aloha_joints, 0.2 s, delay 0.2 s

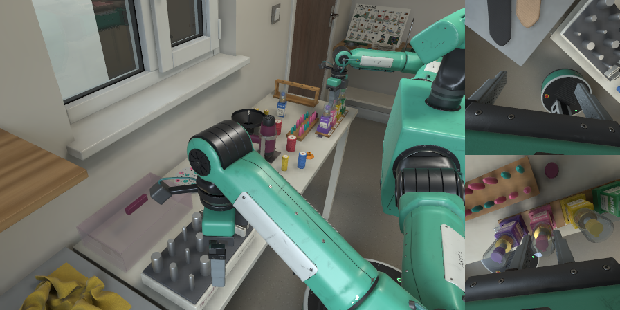R joints 94 105 -90 121 -89 93 -145, 351 -553 122, 1 0 -100, -32 -95 -1, 34. L joints 165 84 -136 104 -78 115 -140, 419 556 313, 1 1 -100, 35 -94 -1, 110. Torso joints 532. Base. Camera 253 912 783, 31 -77 -56, -93 -37 0
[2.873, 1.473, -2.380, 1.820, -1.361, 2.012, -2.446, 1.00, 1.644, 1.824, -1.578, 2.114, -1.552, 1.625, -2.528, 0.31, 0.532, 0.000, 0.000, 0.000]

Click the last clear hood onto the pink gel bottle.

[2.875, 1.475, -2.379, 1.819, -1.361, 2.016, -2.447, 1.00, 1.645, 1.824, -1.560, 2.114, -1.534, 1.642, -2.527, 0.01, 0.532, 0.000, 0.000, 0.000]
